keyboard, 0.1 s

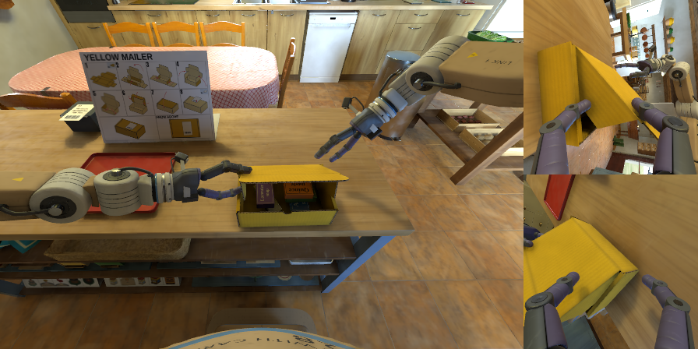R 181 368 395, -63 76 -16, 60 61 51, 94, tips 0 -55 146, 0 55 147. L -49 356 296, 89 28 34, 31 -95 -3, 60, tips 0 39 146, 0 -38 147. Base. Head 0 48. Camera 481, 0 75 66, 100 0 0

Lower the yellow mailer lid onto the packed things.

R> a24 f1 x1 L> x2
